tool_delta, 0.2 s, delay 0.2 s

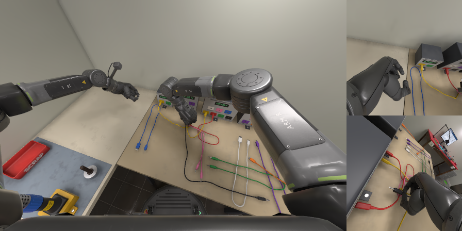R 76 546 379, -5 100 -4, 86 2 -50, 0, tips 15 38 107, 19 51 108, 6 45 63, -10 43 56, -22 42 51. L -185 471 479, 64 74 -23, 6 -34 -94, 9, tips 18 -30 107, 18 -64 108, 7 -44 75, -10 -40 66, -21 -39 59. Base. Head 0 50. Camera 1383, 0 79 61, 100 0 0

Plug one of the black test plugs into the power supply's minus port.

R535493518500500500500t503508496i502493495m500500500r500500500l501500501 L500500500500500500501t500500500i500500501m500500500r500500500l501499499 B500500500
